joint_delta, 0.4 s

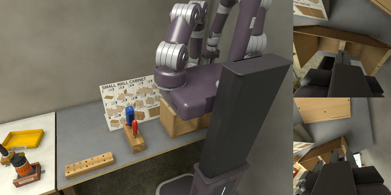R joints 14 14 49 94 0 22 -3, 382 -272 1122, -1 0 -100, -20 -98 0, 26. L joints -50 42 37 87 -1 13 52, 296 -92 1024, 0 0 -100, 1 -100 0, 6. Torso joints 968. Base. Camera -510 503 1659, 77 -29 -57, -36 -93 -2

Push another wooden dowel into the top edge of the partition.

R500503500497500501499500 L501518499486500498499494 B500500500
